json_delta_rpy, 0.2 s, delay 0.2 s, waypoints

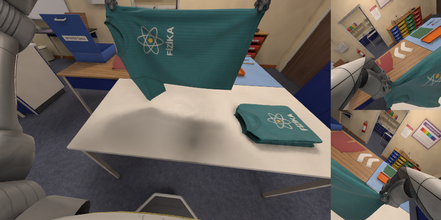R 767 -306 1347, 0 1 -100, 100 -1 0, 0, tips 17 43 134, 26 54 136, 4 54 136, -11 51 132. L 770 300 1347, 0 0 -100, -100 1 0, 0, tips 17 -40 134, 26 -55 136, 7 -55 137, -11 -52 132. Base. Head 6 46. Camera 137 8 1380, 69 7 -72, 10 -100 0

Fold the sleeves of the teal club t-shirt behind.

{"right": {"position": {"x": -2.0, "y": -0.2, "z": -2.0}, "rotation": {"roll": -0.2, "pitch": 0.1, "yaw": -0.7}, "thumb": {"thumb_x": 6.4, "thumb_y": 43.8, "thumb_z": -26.6}, "index": {"index_x": -9.0, "index_y": -26.7, "index_z": -14.5}, "middle": {"middle_x": 1.9, "middle_y": -13.5, "middle_z": -7.6}, "ring": {"ring_x": 0.0, "ring_y": 0.1, "ring_z": 0.0}}, "left": {"position": {"x": 0.0, "y": 0.0, "z": -2.0}, "rotation": {"roll": 0.0, "pitch": 0.0, "yaw": -0.8}, "thumb": {"thumb_x": 6.7, "thumb_y": -43.8, "thumb_z": -25.1}, "index": {"index_x": -8.6, "index_y": 26.3, "index_z": -14.3}, "middle": {"middle_x": -2.4, "middle_y": 17.1, "middle_z": -10.0}, "ring": {"ring_x": 0.0, "ring_y": 0.2, "ring_z": -0.1}}, "base": {"forward": -0.1, "left": -0.4, "turn_left": 0.1}, "head": {"pan": -0.4, "tilt": 0.0}}
